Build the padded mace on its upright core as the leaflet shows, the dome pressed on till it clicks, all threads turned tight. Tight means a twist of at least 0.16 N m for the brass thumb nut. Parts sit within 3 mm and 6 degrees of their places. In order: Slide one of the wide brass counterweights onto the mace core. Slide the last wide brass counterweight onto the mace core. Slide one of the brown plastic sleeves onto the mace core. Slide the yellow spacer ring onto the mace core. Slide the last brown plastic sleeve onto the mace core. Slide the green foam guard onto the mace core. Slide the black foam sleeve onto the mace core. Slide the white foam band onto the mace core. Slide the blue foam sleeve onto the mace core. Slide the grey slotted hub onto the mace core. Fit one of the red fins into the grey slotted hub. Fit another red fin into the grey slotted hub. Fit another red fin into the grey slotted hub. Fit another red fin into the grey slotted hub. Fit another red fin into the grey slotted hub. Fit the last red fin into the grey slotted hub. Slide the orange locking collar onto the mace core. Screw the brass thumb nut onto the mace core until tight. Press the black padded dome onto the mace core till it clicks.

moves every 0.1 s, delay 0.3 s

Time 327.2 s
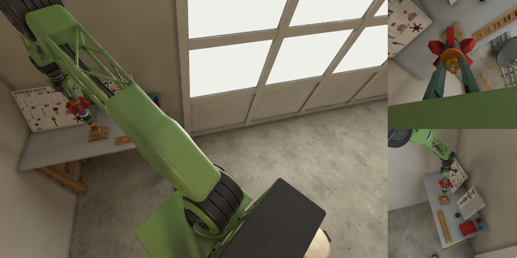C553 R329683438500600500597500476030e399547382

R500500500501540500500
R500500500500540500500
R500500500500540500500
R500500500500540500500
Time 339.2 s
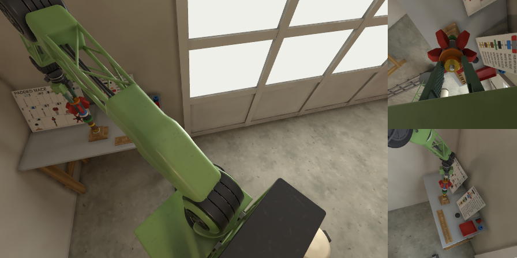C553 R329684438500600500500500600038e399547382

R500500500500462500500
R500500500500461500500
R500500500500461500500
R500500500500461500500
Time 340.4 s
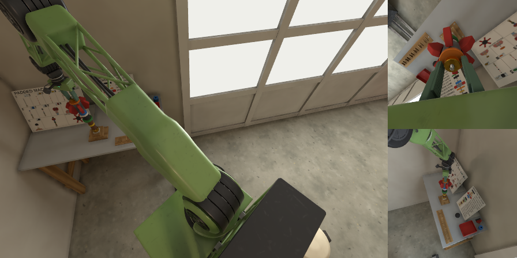C553 R329684438500600500400500505038e399547382

R500500500500461500500
R500500500500461500500
R500500500500461500500
R500500500500461500500
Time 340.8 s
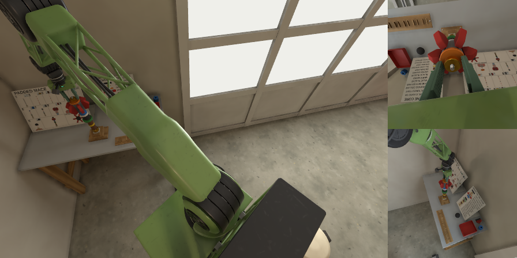C553 R329684438500600500411500454038e399547382

R500500500500461500500
R500500500500461500500
R500500500500461500500
R500500500500461500500
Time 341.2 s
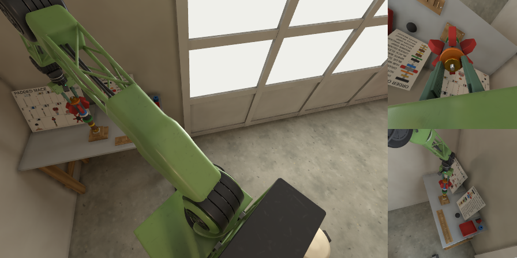C553 R329684438500600500453500412038e399547382

R500500500500461500500
R500500500501461500500
R500500500501461500500
R500499500500461500500
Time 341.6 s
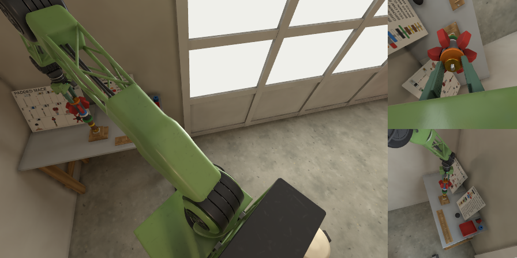C553 R329684438500600500512500401038e399547382

R500500500500461500500
R500500500500461500500
R500500500500461500500
R500500500500461500500
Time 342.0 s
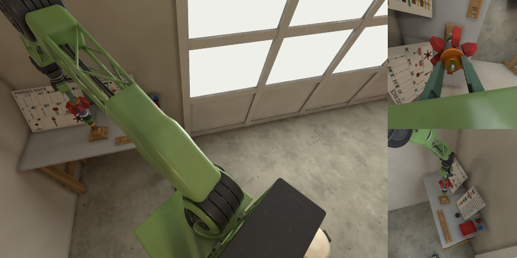C553 R329684438500600500566500425038e399547382

R500500500500461500500
R500500500500473500500
R500500500500489500500
hold
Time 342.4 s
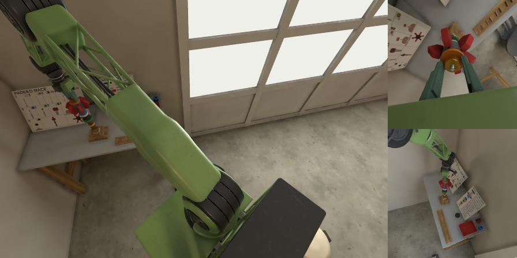C553 R329684438500600500597500476038e399547382

R500500500500500500486
hold
hold
hold
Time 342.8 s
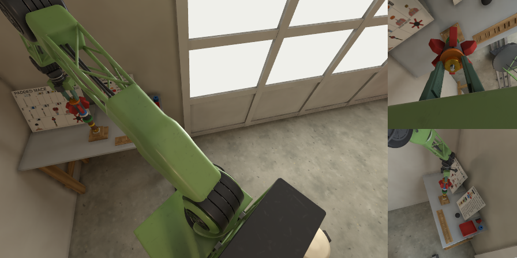C553 R329684438500600500600500501038e399547382

R500500500500501500500
R500500500500512500493
R500500500500528500504
R500500500500537500500
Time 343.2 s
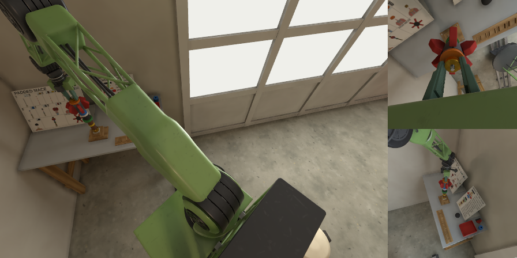C553 R329684438500600500600500500030e399547382

R500500500500539500500
R500500500500539500500
R500500500500539500500
R500500500500540500500
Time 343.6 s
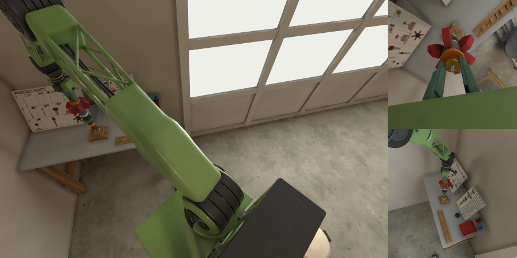C553 R329684438500600500594500465030e399547382

R500500500500540500500
R500500500500539500500
R500500500500539500500
R500500500500539500500
